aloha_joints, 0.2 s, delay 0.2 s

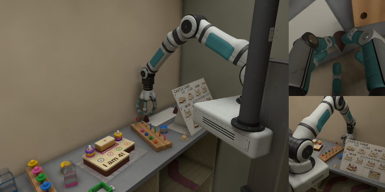R joints -16 55 79 0 45 -12, 665 176 935, 0 0 -100, 88 48 0, 54, tips 0 -19 147, 25 -8 146, 25 34 146, -25 35 146, -25 -8 147. Torso joints 809. Camera -439 674 1441, 87 -37 -31, -40 -92 -1
[-0.281, 0.966, 1.385, 0.002, 0.787, -0.216, 0.34, 0.000, -0.019, 0.147, 0.025, -0.008, 0.146, 0.025, 0.034, 0.146, -0.025, 0.035, 0.146, -0.025, -0.008, 0.147, 0.809]

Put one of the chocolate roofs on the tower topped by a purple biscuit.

[-0.282, 1.053, 1.349, 0.002, 0.737, -0.215, 0.34, 0.000, -0.019, 0.147, 0.025, -0.008, 0.146, 0.026, 0.034, 0.146, -0.025, 0.035, 0.146, -0.025, -0.008, 0.147, 0.809]
